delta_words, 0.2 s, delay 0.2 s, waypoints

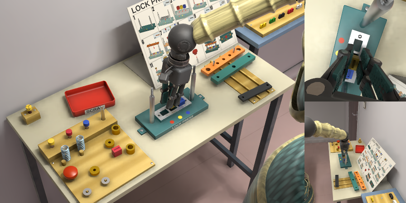R 60 1041 1040, -13 99 -9, -61 0 79, 17. Base. Camera 1117, 0 71 70, 100 0 0

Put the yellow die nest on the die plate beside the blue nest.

R down 7 close 7 B500500500
